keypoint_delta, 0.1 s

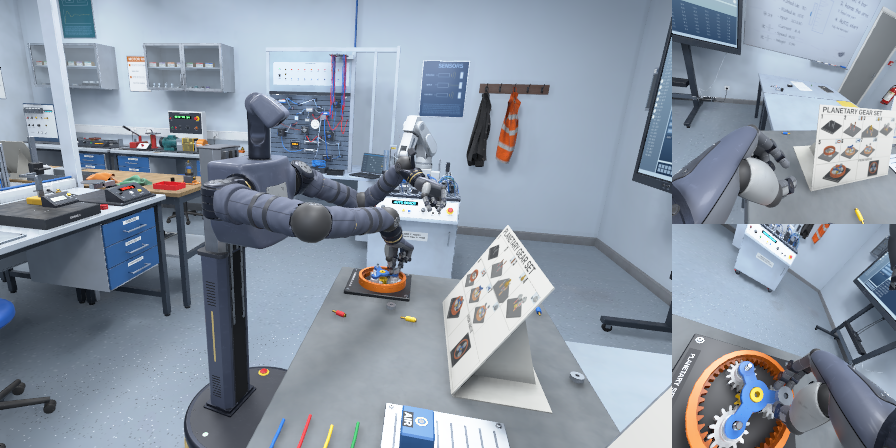R 203 499 1203, -1 100 0, 57 0 82, 16, tips 14 32 123, 24 59 124, 5 67 125, -10 40 59, -21 39 54. L 335 307 1273, -13 64 -76, -99 0 17, 4, tips 15 -33 124, 15 -61 125, 7 -44 74, -10 -41 66, -22 -39 60. Base. Camera 562, 1 28 96, 100 -3 0

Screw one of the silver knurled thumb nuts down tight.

R504499497508501511492501487t506526490i497491496m500481492r500501498l500501499 L501501499505500500496500501t500500500i500500500m500500500r500500499l500500500 B500500500
